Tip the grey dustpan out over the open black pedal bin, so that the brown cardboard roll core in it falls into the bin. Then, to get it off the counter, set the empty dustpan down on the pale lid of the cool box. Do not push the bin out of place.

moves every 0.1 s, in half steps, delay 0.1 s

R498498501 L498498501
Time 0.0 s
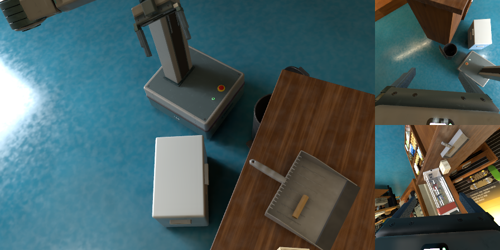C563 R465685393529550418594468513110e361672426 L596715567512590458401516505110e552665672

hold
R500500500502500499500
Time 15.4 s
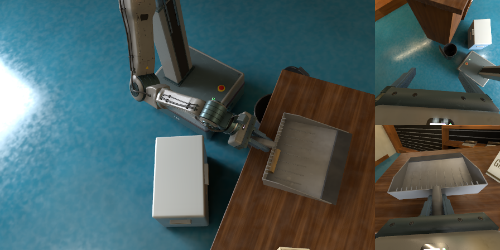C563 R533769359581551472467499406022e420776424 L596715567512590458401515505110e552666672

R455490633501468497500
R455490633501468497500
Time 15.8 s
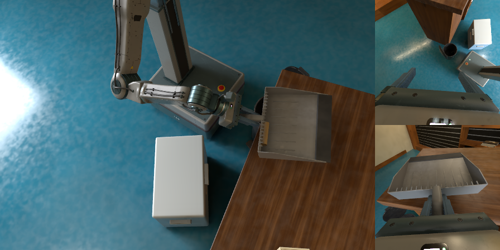C563 R525768383585551488486500401022e402773425 L596715567512590458401515505110e552666672

R454492634499466498500
R453496632501466497500
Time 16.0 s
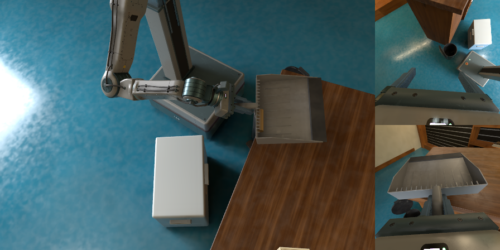C563 R521768394586551497497499400022e394770425 L596715567512590458401515505110e552665672

R453498632502466499500
R453500632502466499500
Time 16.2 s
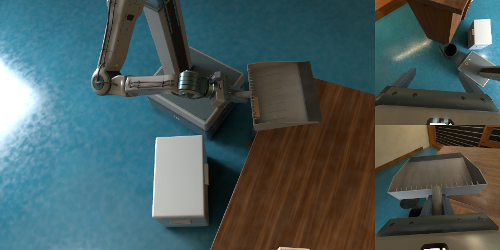C563 R519768403586551503504499400022e390767426 L596715567512590458401515505110e552665672

R454502634500466500500
R454506634499464498500
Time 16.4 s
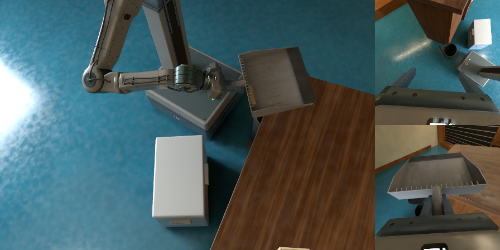C563 R514768417584552514517499402022e380761426 L596715567512590458401515505110e552665672

R453510632501464497500
R453514632501464497500
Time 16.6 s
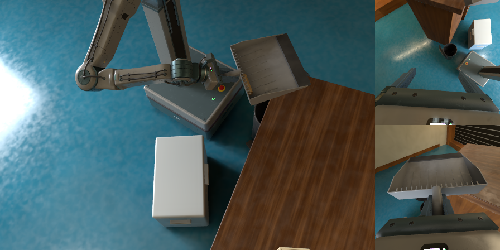C563 R510769429582552524528499404022e376758426 L596715567512590458401515505110e552665672

R454516629502464499500
R458518620502466499500
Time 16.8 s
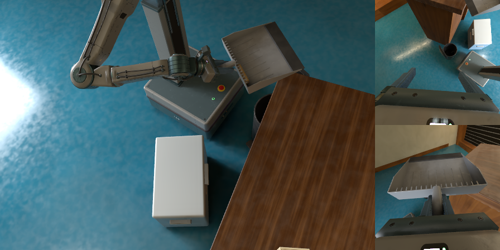C563 R507771438580552530536499407022e374757427 L596715567512590458401515505110e552665672

R463518604501470497500
R472514577501478497500
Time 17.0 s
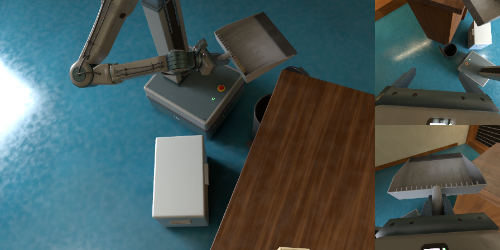C563 R502773450575552540548499412022e372760432 L596715567512590458401515505110e552665672

R480508553501486497500
R489504528502492499500
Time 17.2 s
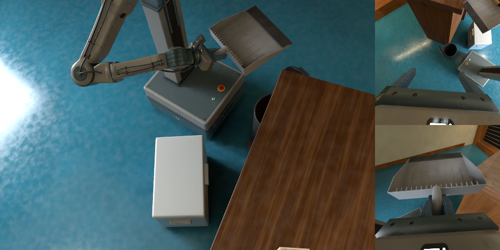C563 R500774456573552544552499415022e371762435 L596715567512590458401515505110e552665672

R495500512
hold
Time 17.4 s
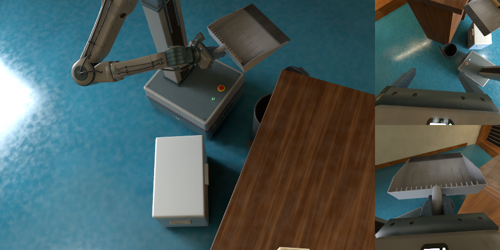C563 R500775457572552546554499416022e371764436 L596715567512590458401515505110e552665672

hold
hold
hold
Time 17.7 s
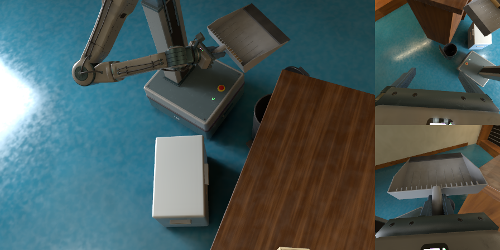C563 R500775457572552546554499416022e371763436 L596715567512590458401515505110e552665672

hold
R499498503
hold
R499498503504500498500
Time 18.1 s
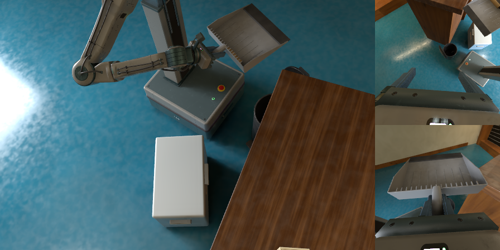C563 R500775457572552546554499416022e371764436 L596715567512590458401515505110e552665672

hold
hold
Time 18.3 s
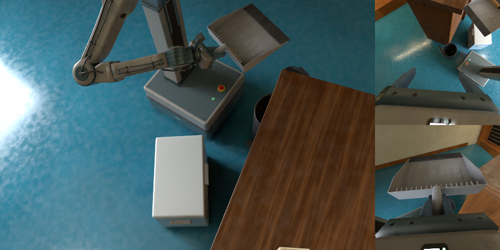C563 R500775457572551546554500416022e371764436 L596715567512590458401515505110e552665672

hold
R498498501 L496500502
R498504501e502508499 L496504502e500508500
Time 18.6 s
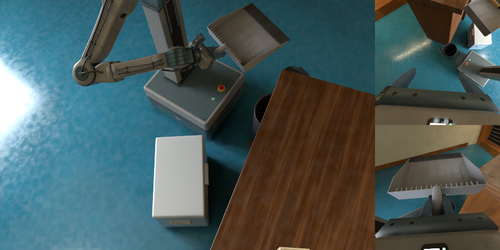C563 R500775457572551546554500416022e371764436 L596715567512590458401516505110e552665672

R498512501e502516499 L496512502e500514500
R498520501e502526499 L498522501e499522498
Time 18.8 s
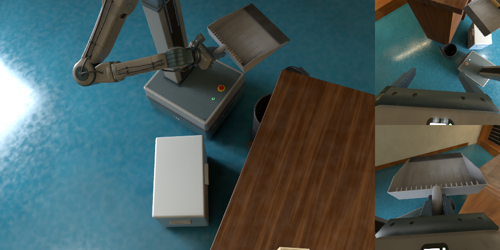C563 R500776457572551546554500416022e371765436 L596716567512590458401516505110e552666672

R498528501e502534499 L498532501e499530498
R498538501e500544500 L498540501e500542500
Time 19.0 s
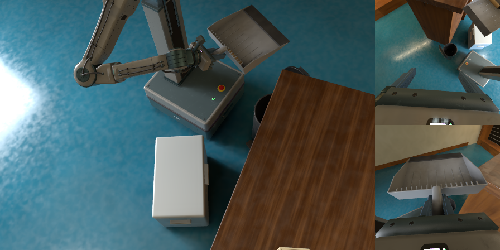C563 R500779457572551546554500416022e372768436 L596719567512590458401516505110e552669672

R498548501e500552504 L496548502e503554501
R498556501e501560511 L496556502e506566504
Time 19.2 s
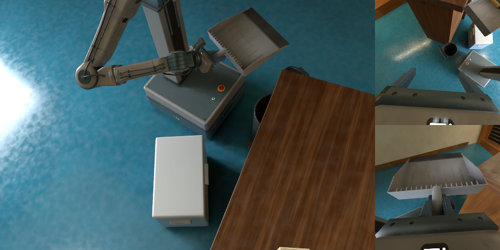C563 R500783457572551546554500416022e372773436 L596723567512590458401516505110e552674672

R498554501e500558509 L496556502e505562502
R499550503e500554504 L499552503e503554501
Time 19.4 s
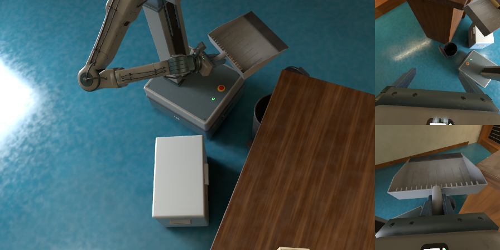C563 R500789457572551546554500416022e372778438 L596729567512590458401515505110e553680673

R499548503e500552500 L499548503e500550500
R498550501e501554502 L498550501e500554500
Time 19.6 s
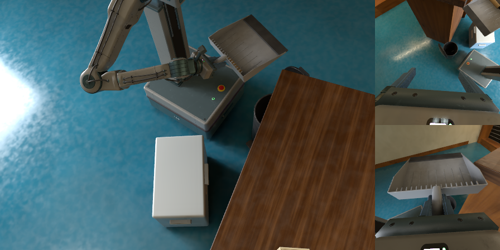C563 R500793457572551546554500416022e372783438 L596734567512590458401515505110e553685673

R498548501501500497500e500550500 L496548500e499548498
R498546501e500550500 L496548502e499548498
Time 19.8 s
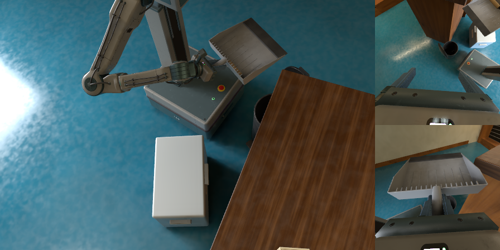C563 R500798457572551546554500416022e372787438 L596738567512590458401516505110e553690673

R498548501e500550500 L496550502e500550500
R498546501e501550497 L498548501e499548498
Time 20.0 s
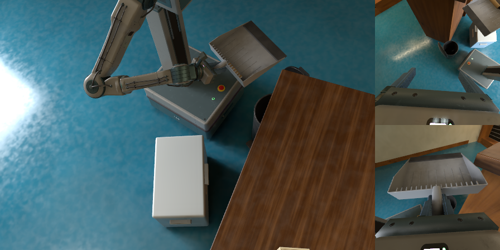C563 R500803457572551546554500416022e372792438 L596743567512590458401515505110e553694673

R498548501e500552500 L498550501e500550500
R498546501e501550497 L498546501e499546498
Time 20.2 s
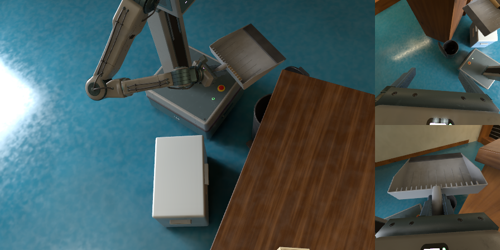C563 R500807457572551546554500416022e372796438 L596747567512590458401516505110e553699673

R498548501e501552502 L496550502e500552500
R498546501e500550500 L496548502e500550500
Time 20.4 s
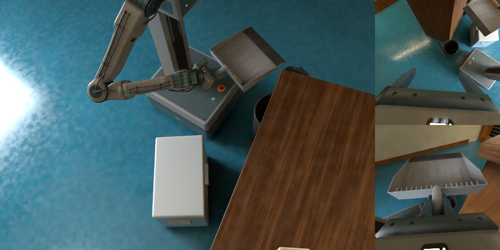C563 R500812457572551546554500416022e372801438 L596752567512590458401515505110e553703673

R498546501e500550500 L496548502e500548500
R498548501e501552502 L498548501e500550500
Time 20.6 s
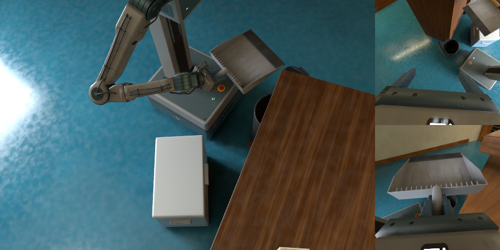C563 R500816457572551546554500416022e372805438 L596757567512590458401516505110e553708673

R498548501e500552500 L498548501e500548500
R498546501e501550497 L498546501e499546498
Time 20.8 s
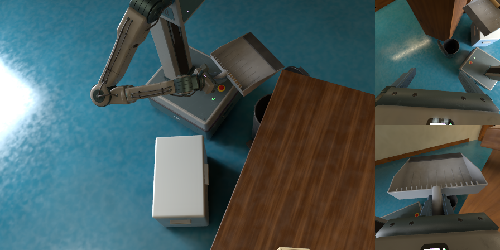C563 R500820457572551546554500416022e372808438 L596760567512590458401516505110e553710673

R498546501e501550497 L498548501e499548498
R498548501e500552500 L496550502e500552500
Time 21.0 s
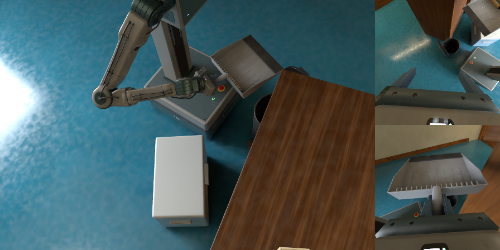C563 R500825457572551546554500416022e372814438 L596765567512590458401515505110e553717673

R499550503e501554502 L496552502e502554499
R499550503e500554500 L498550501e500552500
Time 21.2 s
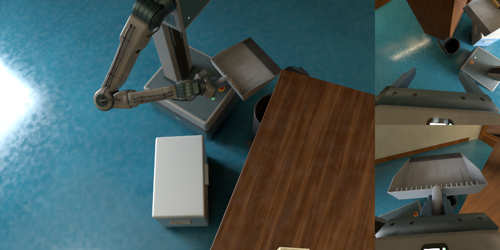C563 R500830457572551546554500416022e372819438 L596770567512590458401515505110e553722673

R498548501e501552497 L498548501e499548498
R498548501e499552498 L498550501e500550500
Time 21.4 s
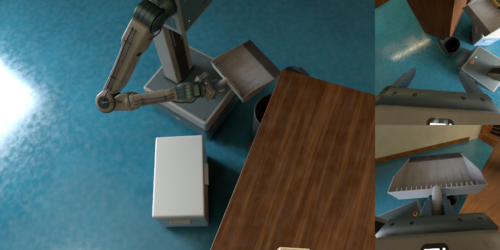C563 R500835457572551546554500416022e372824438 L596775567512590458401515505110e553726673

R498548501e500552500 L496550502e500552500
R498548501e500552500 L498550501e500552500
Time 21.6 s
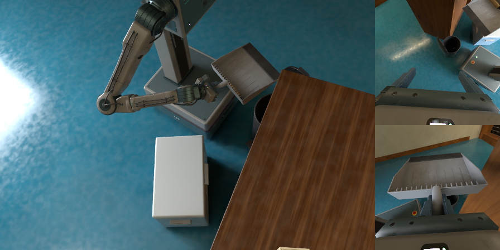C563 R500840457572551546554500416022e372829438 L596780567512590458401515505110e553731673

R498548501e500552500 L498550501e500550500
R498548501e500550500 L498548501e500548500
